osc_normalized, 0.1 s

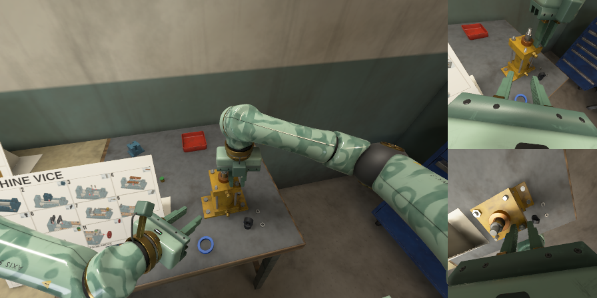R 448 -129 166, -2 -1 -100, -23 -97 1, 21. L 366 15 174, 62 -62 -49, -70 -71 0, 36. Base. Head -13 44. Camera 127 -18 620, 71 -16 -69, -22 -98 0

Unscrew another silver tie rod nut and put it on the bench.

[0.002, 0.000, -0.002, -0.001, -0.002, -0.343, 0.61, 0.000, 0.000, 0.000, 0.000, 0.000, 0.000, 0.34, 0.000, 0.000, 0.000, 0.000, 0.000]
